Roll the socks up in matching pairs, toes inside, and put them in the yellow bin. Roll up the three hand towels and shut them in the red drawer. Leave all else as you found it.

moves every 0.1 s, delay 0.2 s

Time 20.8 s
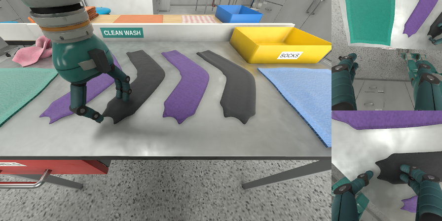C550 R468551296500600500546500589060t500461645i512538646m488538646e540478286 L397491277500600500600500500126t500575645i512426647m488426647e362444212 E500550

R500504500
R500504500
R500505500
R500504500
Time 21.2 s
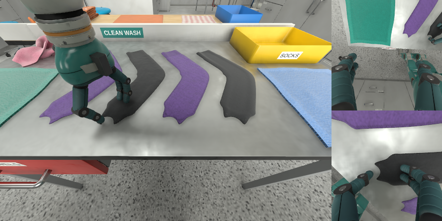C550 R468552296500600500546500589060t500461645i512538646m488538646e540478286 L397491277500600500600500500126t500575645i512426647m488426647e362444212 E500550

R500504500
R500505500
R500500500
Ri500500501m500500501
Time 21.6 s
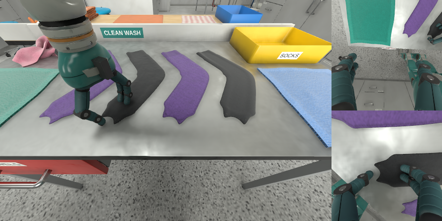C550 R467554296500600500546500589060t500461645i512538646m488538646e539479286 L397491277500600500600500500126t500575645i512426647m488426647e362444212 E500550

Ri500500501
hold
hold
hold
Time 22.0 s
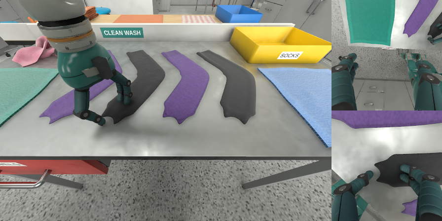C550 R467553296500600500546499589060t500461645i512538647m488538647e539479286 L397491277500600500600500500126t500575645i512426647m488426647e362444212 E500550

Rt500504500i500496500m500496500
Rt500505500i500495500m500495500
Ri500495500m500495500
Rt500505500i500495500m500495500
Rt500505500i500495500m500495500
Rt500505500i500495500m500495500
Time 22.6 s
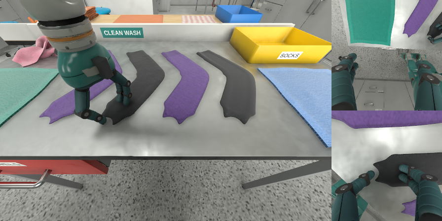C550 R467553296500600500546499589053t500465645i512535647m488535647e539479286 L397491277500600500600500500126t500575645i512426647m488426647e362444212 E500550

Rt500505500i500495500m500495500
Rt500505500i500495500m500495500
Rt500505500i500495500m500495500
Rt500505500i500495500m500495500
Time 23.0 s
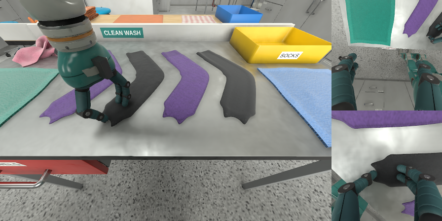C550 R467553296500600500546499589044t500469645i512530647m488530647e539479286 L397491277500600500600500500126t500575645i512426647m488426647e362444212 E500550

Rt500505500i500495500m500495500
Rt500505500i500495500m500495500
Rt500505500i500495500m500495500
R500502500t500505500i500495500m500495500
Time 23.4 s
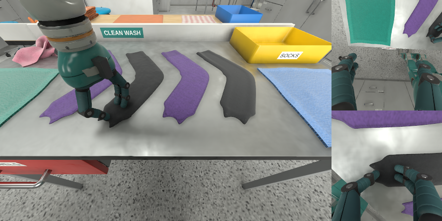C550 R467553296500600500546500589033t500475645i512525647m488525647e539479286 L397491277500600500600500500126t500575645i512426647m488426647e362444212 E500550

Rt500505500i500495500m500495500
Rt500505500i500496500m500495500
Rt500505500i500496500m500496500
Rt500505500i500496500m500496500
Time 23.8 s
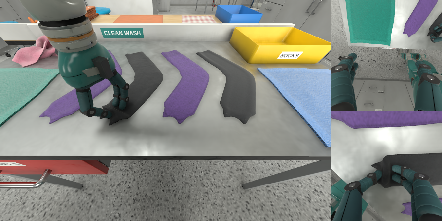C550 R467553297500600500546500589019t500482645i512519646m488518646e539479286 L397491277500600500600500500126t500575645i512426647m488426647e362444212 E500550

Rt500505500m500496500
Rt500505500i500496500m500496500
R500502499t500505500i500497501m500496501
Rt500505500i500497501m500496501
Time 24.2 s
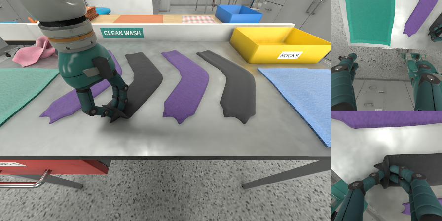C550 R467554296500600500546500589009t500488645i512514646m488513646e539479286 L397491277500600500600500500126t500575645i512426647m488426647e362444212 E500550

Rt500505500i500497501m500496501
R500502500t500505500i500496500m500495500
Rt500505500i500495500m500495500
Ri500495500m500494500
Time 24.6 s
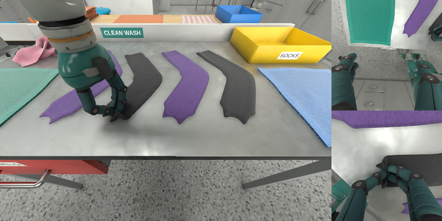C550 R467553296500600500546500589000t500493646i512510646m488509647e539479286 L397491277500600500600500500126t500575645i512426647m488426647e362444212 E500550

R500502500t500501499i500494500m500499500
Ri500493499m500499499
R500502500i500493499
Rt500507497i500496498m500495498
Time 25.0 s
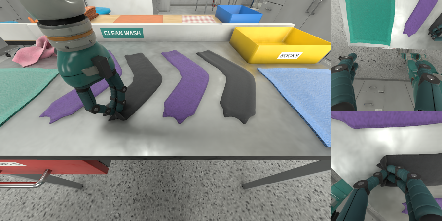C550 R467553296500600500546500589000t500493647i512508647m488508648e539479286 L397491277500600500600500500126t500575645i512426647m488426647e362444212 E500550

Rt500513494i500493496m500491496
Rt500519491i500488494m500486494
Rt500520490i500487494m500486494
hold
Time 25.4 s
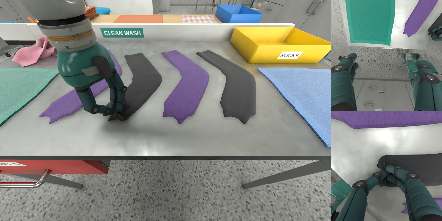C550 R467553296500600500546500589000t500493646i512506647m488507647e539479286 L397491277500600500600500500126t500575645i512426647m488426647e362444212 E500550

hold
hold
R500502500
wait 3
R501494502501500499500
R502485505503500498500
R502474509506501498500
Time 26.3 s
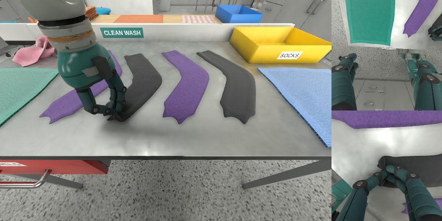C550 R467553296500600500546500589000t500493646i512506647m488506646e539479286 L397491277500600500600500500126t500575645i512426647m488426647e362444212 E500550

R502467511507501497500
R503464513507500496500
R503465513508500496500
R503465514508499496500e497472502
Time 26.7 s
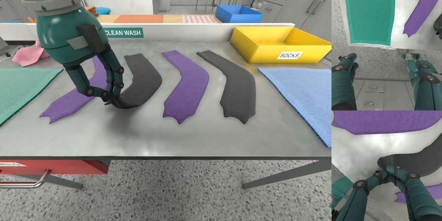C550 R468543300503600508546492588000t500493646i512506647m488506646e539473287 L397491277500600500600500500126t500575645i512426647m488426647e362444212 E500550

R504465515507498496500
R504466515507498496500
R504465515507498496500
R504465516507498496500
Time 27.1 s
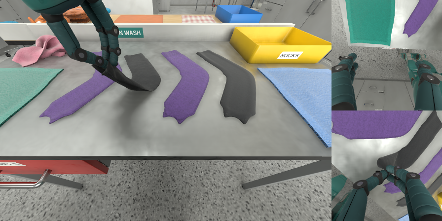C550 R470528306509598519544479587000t500494646i512506647m488506647e539461288 L397491277500600500600500500126t500575645i512426647m488426647e362444212 E500550

R504467517507498497500
R504466517508497497500
R504466517508498497500
R504467518508498497500e499476496
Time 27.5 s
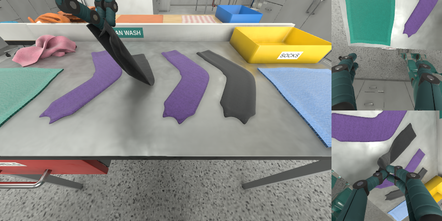C550 R472511315514594532539466585000t500494646i512506647m488506647e538452288 L397491277500600500600500500126t500575645i512426647m488426647e362444212 E500550

R505468518507498496500i500486493
R505467518507498496500
R505468518507498497500
R506467518508497497500
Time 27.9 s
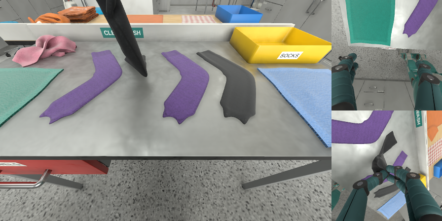C550 R474497322517589542535455582000t500494646i512507647m488506647e538442286 L397491277500600500600500500126t500575645i512426647m488426647e362444212 E500550

R507467518508497497500
R507467518508498497500
R508466518508498497500
R508464518508498497500e504480494
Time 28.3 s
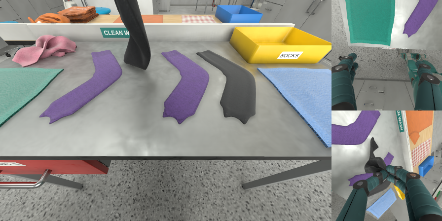C550 R477483330519583552530445578000t500494646i512507647m488506647e539435285 L397491277500600500600500500126t500575645i512426647m488426647e362444212 E500550

R509463518508498497500e504480493
R510462518508497497500e506482494
R510461518509497498500e507484494
R512465519509498498500e507487495
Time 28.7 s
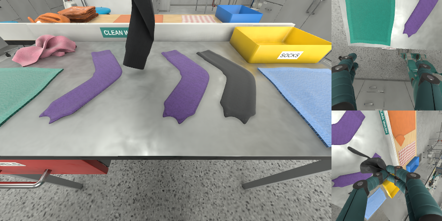C550 R481465339521574563524433571000t500494646i512507647m488506647e540427282 L397491277500600500600500500126t500575645i512426647m488426647e362444212 E500550

R513467519508497497500e508487495
R514474519508497497500
R515477519508498498500
R516483518507498498500
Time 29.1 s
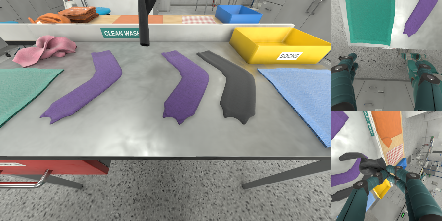C550 R486450347521565573518424563000t500494646i512507647m488506647e543421280 L397491277500600500600500500126t500575645i512426647m488426647e362443212 E500550

R519489518506498498500
R523494518505499499500
R527494519504500499500
R532495520503500499500
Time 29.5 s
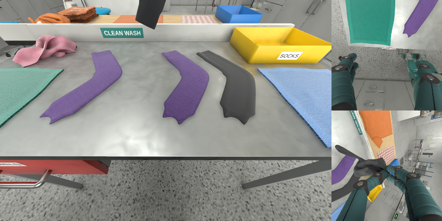C550 R492443355520558579514418556000t500494646i512507647m488506647e549419280 L397491277500600500600500500126t500575645i512426647m488426647e362444212 E500550

R535496519502500499500e527500501
R539497518502500500500e529499500
R539497517502500500500e530501499
R539497515503500499500e529502498
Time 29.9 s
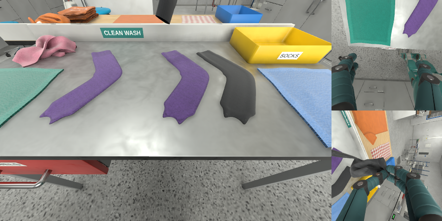C550 R508441364521554582513416552000t500494646i512507647m488506647e559419281 L397491277500600500600500500126t500575645i512426647m488426647e362444212 E500550

R539500513502500499500e529503498
R539500512e529503496
R537501510501500500500
R537501508
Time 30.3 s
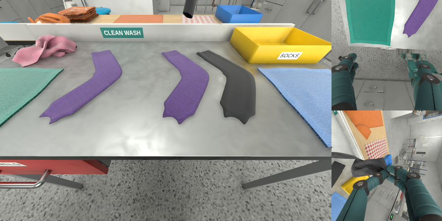C550 R525440370521551583513414549000t500494646i512507647m488506647e572420280 L397491277500600500600500500126t500575645i512426647m488426647e362444212 E500550

R538505508
R538506507
R536507506
R530505504e519502492
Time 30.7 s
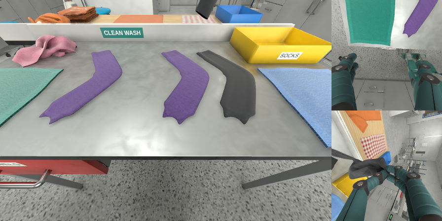C550 R540441374521550584513413549000t500494646i512507647m488506647e584422278 L397491277500600500600500500126t500575645i512426647m488426647e362444212 E500550

R522504502
R511501500
hold
hold
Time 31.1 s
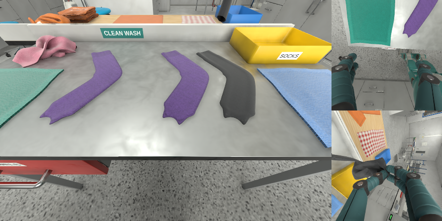C550 R553443375521550584513413548000t500494646i512507647m488506647e593424275 L397491277500600500600500500126t500575645i512426647m488426647e362444212 E500550

R500500500
hold
hold
hold
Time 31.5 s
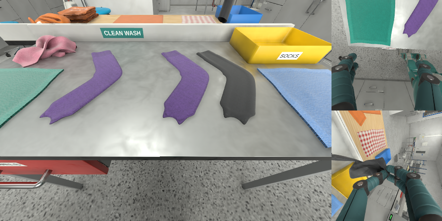C550 R553444375521550584513414549000t500494646i512507647m488506647e594424275 L397491277500600500600500500126t500575645i512426647m488426647e362444212 E500550

hold
hold
hold
hold
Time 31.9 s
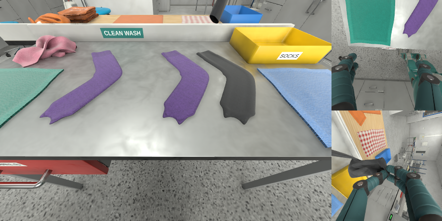C550 R554444375521550584513414549000t500494646i512507647m488506647e594424275 L397491277500600500600500500126t500575645i512426647m488426647e362444212 E500550

hold
hold
hold
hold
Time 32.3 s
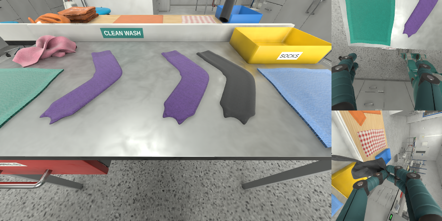C550 R554444375521550584513414549000t500494646i512507647m488506647e594424275 L397491277500600500600500500126t500575645i512426647m488426647e362444212 E500550

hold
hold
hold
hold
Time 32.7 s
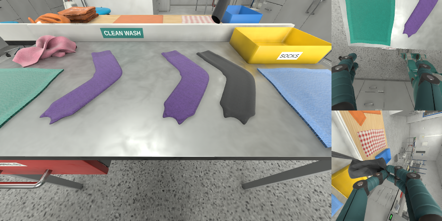C550 R554444375521550584513414549000t500494646i512507647m488506647e594424275 L397491277500600500600500500126t500575645i512426647m488426647e362444212 E500550

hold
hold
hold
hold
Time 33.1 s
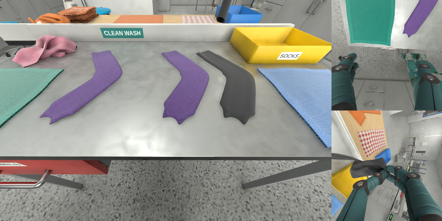C550 R554444375521550584513414549000t500494646i512507647m488506647e594424275 L397491277500600500600500500126t500575645i512426647m488426647e362444212 E500550

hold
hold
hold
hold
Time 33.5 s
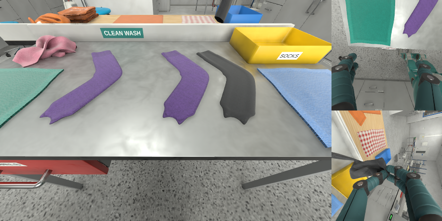C550 R554444375521550584513414549000t500494646i512507647m488506647e594424275 L397491277500600500600500500126t500575645i512426647m488426647e362444212 E500550

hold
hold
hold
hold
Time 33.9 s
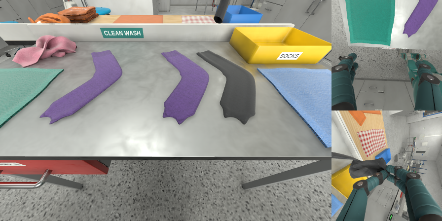C550 R554444375521550584513414549000t500494646i512507647m488506647e594424275 L397491277500600500600500500126t500575645i512426647m488426647e362444212 E500550

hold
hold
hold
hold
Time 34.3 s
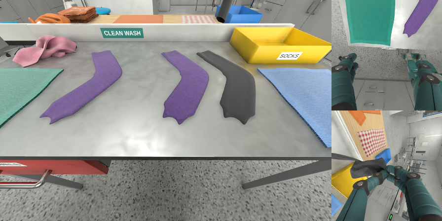C550 R554444375521550584513414549000t500494646i512507647m488506647e594424275 L397491277500600500600500500126t500575645i512426647m488426647e362444212 E500550

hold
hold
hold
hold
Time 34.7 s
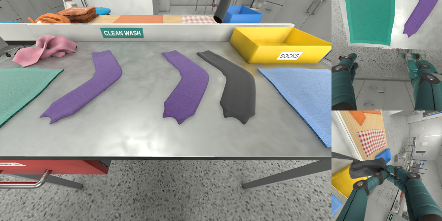C550 R554444375521550584513414549000t500494646i512507647m488506647e594424275 L397491277500600500600500500126t500575645i512426647m488426647e362444212 E500550

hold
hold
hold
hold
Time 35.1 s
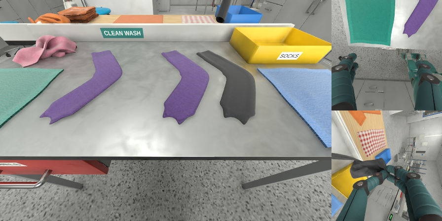C550 R554444375521550584513414549000t500494646i512507647m488506647e594424275 L397491277500600500600500500126t500575645i512426647m488426647e362444212 E500550

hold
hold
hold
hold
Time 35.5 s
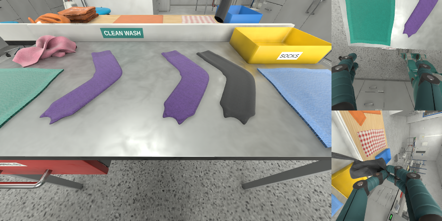C550 R554444375521550584513414549000t500494646i512507647m488506647e594424275 L397491277500600500600500500126t500575645i512426647m488426647e362444212 E500550

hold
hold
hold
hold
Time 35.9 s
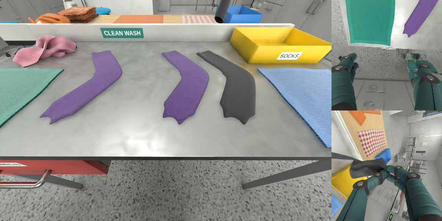C550 R554444375521550584513414549000t500494646i512507647m488506647e594424275 L397491277500600500600500500126t500575645i512426647m488426647e362444212 E500550

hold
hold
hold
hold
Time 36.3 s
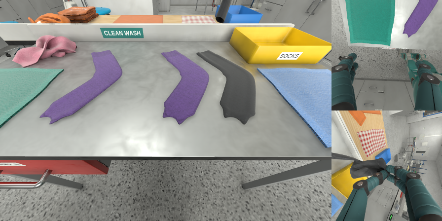C550 R554444375521550584513414549000t500494646i512507647m488506647e594424275 L397491277500600500600500500126t500575645i512426647m488426647e362444212 E500550

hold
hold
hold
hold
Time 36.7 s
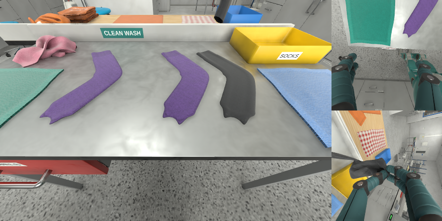C550 R554444375521550584513414549000t500494646i512507647m488506647e594424275 L397491277500600500600500500126t500575645i512426647m488426647e362444212 E500550

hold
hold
E494488
E482462
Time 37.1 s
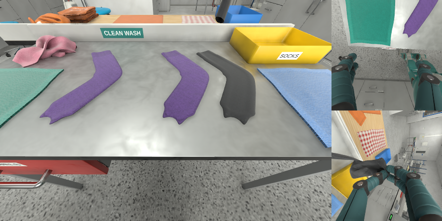C550 R554444375521550584513414549000t500494646i512507647m488506647e594424275 L397491277500600500600500500126t500575645i512426647m488426647e362444212 E500550

E467432
E458414
E460416
E472441
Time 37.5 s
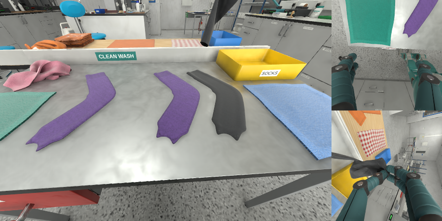C540 R541447377514550585508414550000t500494646i512507647m488506647e590428280 L393495266500600500600500509126t500575645i512426647m488426647e364447198 E495540

hold
hold
hold
hold
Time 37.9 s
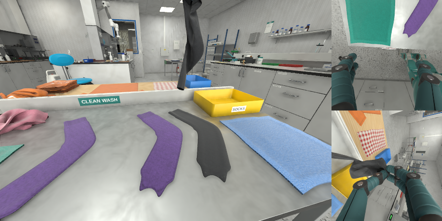C525 R523453379503550586502414550000t500494646i512507647m488506647e583434289 L390501251500600500598500521126t500575645i512426647m488426647e369453180 E488525

hold
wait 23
R498504503500503500500
R497509506499506500500
R495515508498509500500
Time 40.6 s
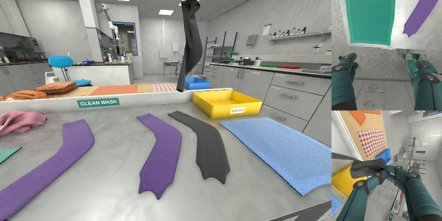C525 R522453380504550586503413550000t500494646i512507647m488506647e583434289 L389501250500600500598500521126t500575645i512426647m488426647e369453180 E488525

R495518509498512501500
R495519508498514501500
R496519506498514500500
R496519504498513500500
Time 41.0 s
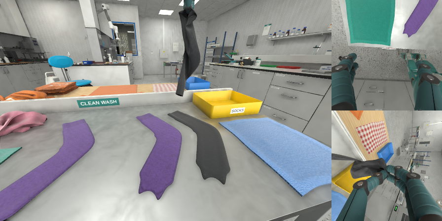C525 R520460383516553583511415552000t500494646i512507647m488506647e574436292 L389501250500600500598500521126t500575645i512426647m488426647e369453180 E488525

R497520504498513501500
R498520502498514501500
R498519501498513500500
R498518500498512500500
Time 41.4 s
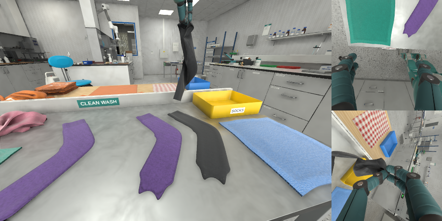C525 R519468385530555578521417551000t500494646i512507647m488506647e561441295 L389501250500600500598500521126t500575645i512426647m488426647e369453180 E488525

R500519499498511501500
R503518498498506501500
R507518495497502502500e508502503
R512517492496500502500
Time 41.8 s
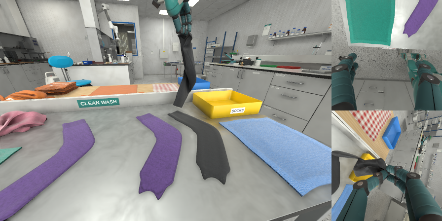C525 R520477385544558568532419549000t500494646i512507647m488506647e550446296 L389501250500600500598500521126t500575645i512426647m488426647e369453180 E488525

R515517489496500502500
R516517486497500503500
R515518485497500503500
R512517486496500502500
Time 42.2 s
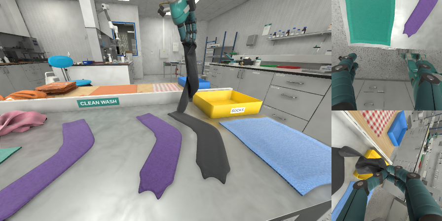C525 R524483382543563565534422552000t500494646i512507647m488506647e557447297 L389501251500600500598500521126t500575645i512426647m488426647e369454180 E488525

R509517486495499502500
R506517486495498503500
R506516485495498503500
R506517485495498503500
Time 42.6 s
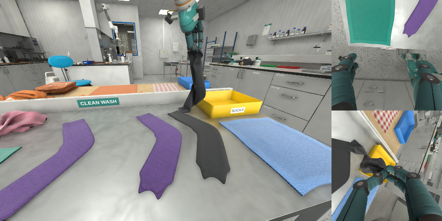C525 R529491375540568562537426557000t500494646i512507647m488506647e568449297 L389501251500600500598500521126t500575645i512426647m488426647e369453180 E488525

R506517485495498502500e517501498
R506517484495497502500e517501497
R506516483495497503500e518503497
R506515483496498503500e517503497
